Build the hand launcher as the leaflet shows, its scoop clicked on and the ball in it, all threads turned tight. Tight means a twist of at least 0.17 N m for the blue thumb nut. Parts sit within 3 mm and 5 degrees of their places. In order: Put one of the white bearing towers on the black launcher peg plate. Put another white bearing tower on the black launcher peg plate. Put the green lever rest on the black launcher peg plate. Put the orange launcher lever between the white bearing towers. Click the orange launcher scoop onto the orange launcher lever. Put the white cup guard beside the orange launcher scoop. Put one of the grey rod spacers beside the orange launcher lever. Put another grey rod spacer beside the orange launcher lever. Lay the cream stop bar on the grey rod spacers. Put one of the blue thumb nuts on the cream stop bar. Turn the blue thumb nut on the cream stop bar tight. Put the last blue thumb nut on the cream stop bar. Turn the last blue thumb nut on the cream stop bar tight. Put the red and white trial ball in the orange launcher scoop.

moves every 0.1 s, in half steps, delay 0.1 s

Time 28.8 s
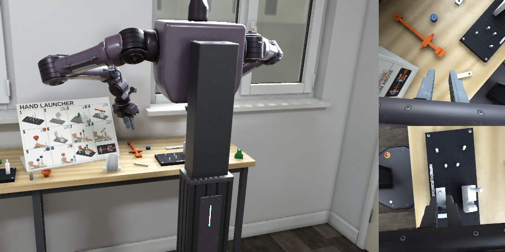C518 R508655675468594488465501594013e590544682 L437635667521593531584500446023e380559585

R501522497
R499516498
R501514497
hold
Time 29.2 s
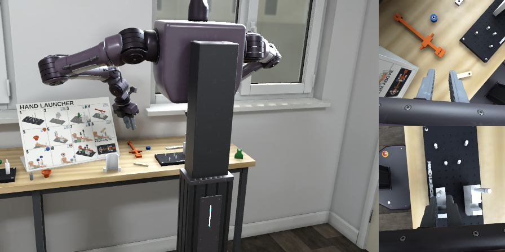C518 R507660675468594488465501594013e589548682 L437635667521593531584500446023e380559585

hold
hold
hold
R499500498500500500510
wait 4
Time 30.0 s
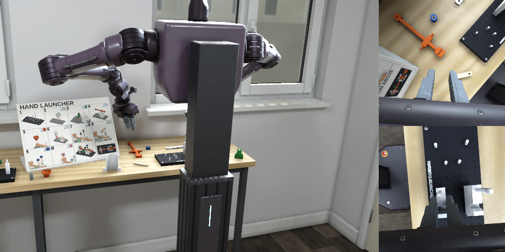C518 R507661675468594488465500594018e588548682 L437635667521593531584500446023e380559585

hold
R502486499 L492498495500496500500
R502464499 L475498490501490502500
R502436499 L458498484501486502500
